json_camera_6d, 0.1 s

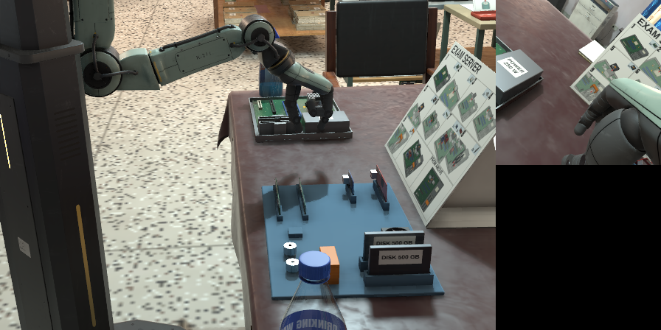R 145 -95 1546, 4 91 41, 98 -12 16, 19, tips 19 30 149, 20 83 150, 8 52 89, -13 49 79. Base. Camera 1398, -2 -92 -40
{"arm": {"position": [0.145, -0.095, 1.546], "rotation": [-0.201, -0.394, 0.897, 0.979, -0.123, 0.165], "gripper": 0.019, "thumb": [0.019, 0.030, 0.149], "index": [0.020, 0.083, 0.150], "middle": [0.008, 0.052, 0.089], "ring": [-0.013, 0.049, 0.079]}, "base": [0.000, 0.000, 0.000]}

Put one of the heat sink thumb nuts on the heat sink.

{"arm": {"position": [0.137, -0.073, 1.501], "rotation": [-0.218, -0.390, 0.895, 0.975, -0.122, 0.184], "gripper": 0.019, "thumb": [0.019, 0.029, 0.149], "index": [0.020, 0.083, 0.150], "middle": [0.008, 0.052, 0.089], "ring": [-0.013, 0.049, 0.080]}, "base": [0.000, 0.000, 0.000]}
